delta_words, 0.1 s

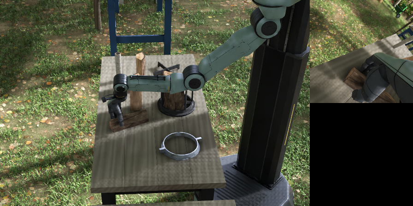R -187 1372 1725, 18 95 -26, -43 31 85, 66, tips 19 14 149, 27 99 150, 5 99 150, -16 99 145. Base. Camera 1412, 0 59 81, 100 0 0

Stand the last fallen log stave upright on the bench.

R down 7 tipaway 0 close 1t500500500i500500500m500501500r500500500 B500500500
